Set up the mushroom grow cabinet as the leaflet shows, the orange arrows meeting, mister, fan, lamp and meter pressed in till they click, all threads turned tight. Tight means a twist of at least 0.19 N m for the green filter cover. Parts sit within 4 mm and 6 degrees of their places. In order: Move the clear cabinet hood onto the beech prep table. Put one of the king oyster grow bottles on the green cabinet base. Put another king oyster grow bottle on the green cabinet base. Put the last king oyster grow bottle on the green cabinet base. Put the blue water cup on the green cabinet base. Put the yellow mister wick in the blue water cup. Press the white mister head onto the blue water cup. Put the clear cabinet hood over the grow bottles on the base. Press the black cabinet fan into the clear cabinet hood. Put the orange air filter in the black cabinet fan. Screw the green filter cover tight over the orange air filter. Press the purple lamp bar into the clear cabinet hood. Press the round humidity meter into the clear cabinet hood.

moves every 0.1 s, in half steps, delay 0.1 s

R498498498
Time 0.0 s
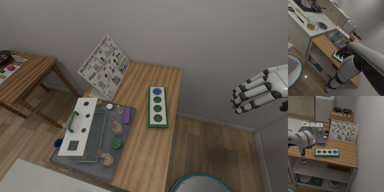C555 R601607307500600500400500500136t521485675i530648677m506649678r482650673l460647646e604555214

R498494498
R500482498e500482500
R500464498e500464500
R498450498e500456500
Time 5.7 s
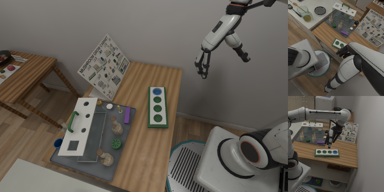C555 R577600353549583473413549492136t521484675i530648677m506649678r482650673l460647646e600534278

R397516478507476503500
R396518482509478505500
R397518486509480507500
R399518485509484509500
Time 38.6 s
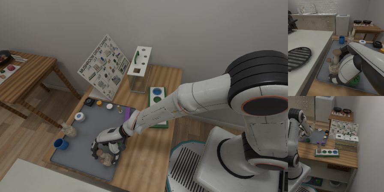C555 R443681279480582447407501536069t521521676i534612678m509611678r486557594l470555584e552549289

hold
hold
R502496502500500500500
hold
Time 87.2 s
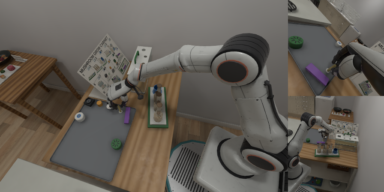C555 R452677354490599498402490484014t522548676i533585678m509583678r486557594l470555584e555555313

Ri500496500m500495500
Rt500504500i500495500m500495500
Rt499504500i500495500m500494500
Rt499501500i500495500
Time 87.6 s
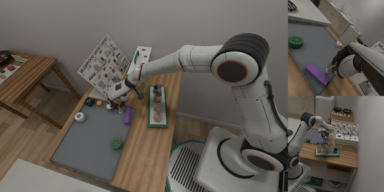C555 R452677354490599498402490484004t522552677i534579678m509576679r486557594l470555584e555555313

Rt500502499i500499499m500499499
Rt501507498i499498499m500498498r500500498l500500498
Rt501513496i499497498m499496497r500500496l501500496
Rt501513496i499495498m499495497r500500496
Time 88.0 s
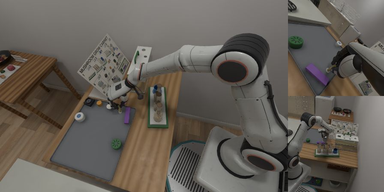C555 R452677354490599498402490484002t522553676i533579678m509576678r486557592l470556583e555555313

Ri499494498m499494497r500500496l501501496
Ri499493498m500495498r500500496l501501496
Rt500508498i498494498m500497499r500500496
Rt500506498m500499500r500501496l500501497
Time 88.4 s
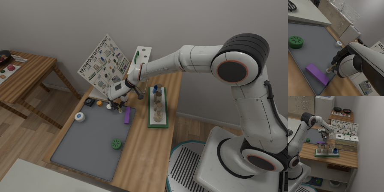C555 R452677353490599498402490484000t522555676i534579678m508573677r486557587l470556578e555555313

R502484500i498494498r500501496l500501497
R502458500r499501496l500501497
R504430501500502500500m501500500r499501496l500501497
R506410501500504500500
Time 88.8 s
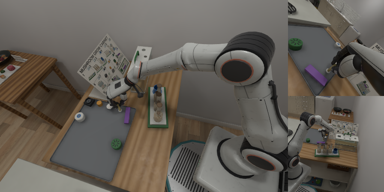C555 R452671354490599498402490484000t522555676i534579678m508573677r486558583l470558575e557554312

R509398503500504500500
R513396506500504498500t501509498i499493498m500499500r500502499l500501499
R520398511500504498500t501510497i498492497m500498499r500502499
R528400514
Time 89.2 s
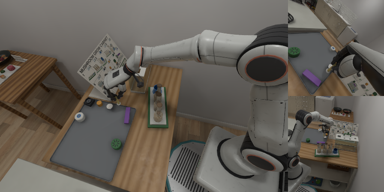C555 R454650355489599499401489487000t522555676i534579678m509573677r486559580l469559573e564547306

R540404520500504500500t501511497i498491497m500497499r499502499
R549410527
R560422531498504498500
R571434540498504498500
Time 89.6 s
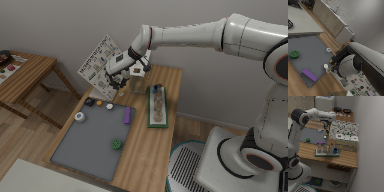C555 R464628360489599500401489490000t522555676i534579678m509573677r485561580l469559572e576541300

R582450544500504498500
R588468547500504498500
R591482549498504498500
R595492550498504498500
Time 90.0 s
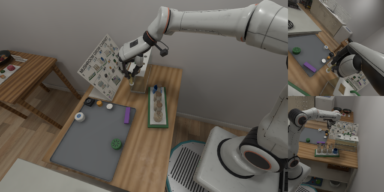C555 R480621369488599500401488493000t522555676i534579678m509573677r485561580l469559572e582538298

R593504548499504496500
R593512550499504496500
R588526547500504498500
R584542546500504498500
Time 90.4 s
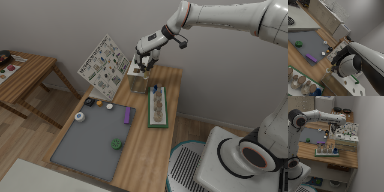C555 R502623381488599500401488497000t522555676i534579678m509573677r485561580l469559572e588537299

R573560539
R561576531500504498500
R544586522500504498500
R530592513500504498500
